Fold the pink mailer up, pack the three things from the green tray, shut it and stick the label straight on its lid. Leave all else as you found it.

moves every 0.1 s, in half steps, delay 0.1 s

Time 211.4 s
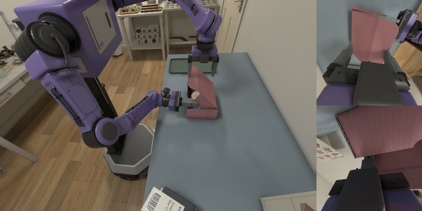C547 R535630370598501479521493598002e445596313 L539606391499600500401499512094e505529465

L496572500499498497500
L493564501
L495558502
L497552501
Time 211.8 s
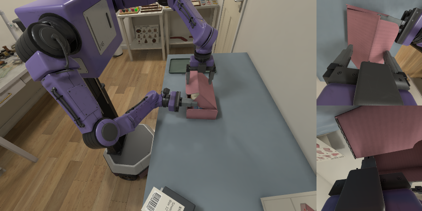C547 R535630371598501480520492598002e445597313 L538617391499600500401499511094e506535464

L499546502
R502500501501500503524 L502540501e499526497
hold
hold
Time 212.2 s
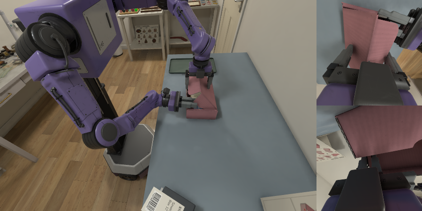C547 R535630371598502480520492598026e445596313 L538623391500600500401500511094e506539463

L500512500
R498500499
R471498502499498502500
R441496506497496501500
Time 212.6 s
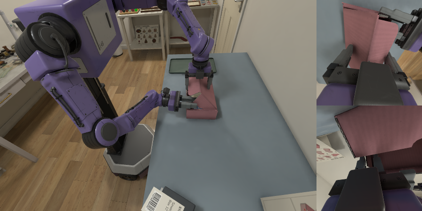C547 R534629371598502480520492598026e445596313 L538624391502600500401502511094e506540463

R418494511495494502500 L502508501499500497500
R414494506496494500500 L507506499499500493490
R433494476496496500500e458488460 L509504500
R459494438e464472443 L504506500499498497490
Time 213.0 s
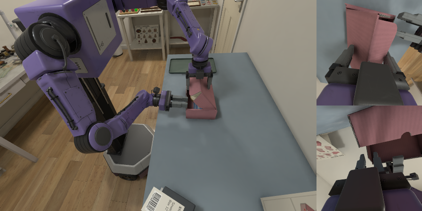C547 R522628372599502483517494598026e440596309 L539624391505600499401506511086e506539464

R481492407e469456429 L499514502498500495490
R487492396496500500504e472446427 L490526501498500487490
R476486397479502509500e466440426 L483534502498500483500
R459482398458506518500e458436428 L480540503498500483500
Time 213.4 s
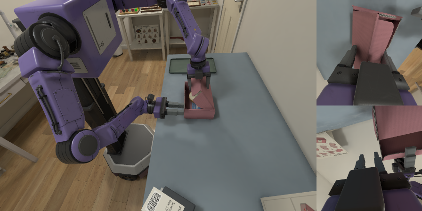C547 R517627358599502484516496599030e435590299 L539624391514599498402514511073e506538465

R447476399441508524500e453432432 L480540503498500487500
R442474399432510526500e452428438 L483538502498500492494
R442472399430510527500e454424444 L485538503498500495500
R442472399431510528500e455422449 L490534501498500495500
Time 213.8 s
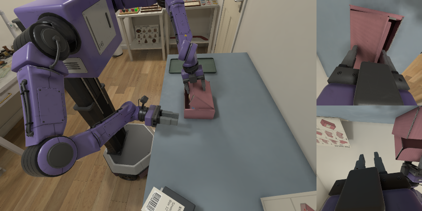C547 R509623342597509478518529594030e428579287 L537629391525597497404525511068e506537465

R442472399431510528500e457420455 L492532502500500500500
R442472399431510528500 L494528503501498507500
R442474399432510526500 L492522502501498514500
R441480398435510525500 L492520502503500520500
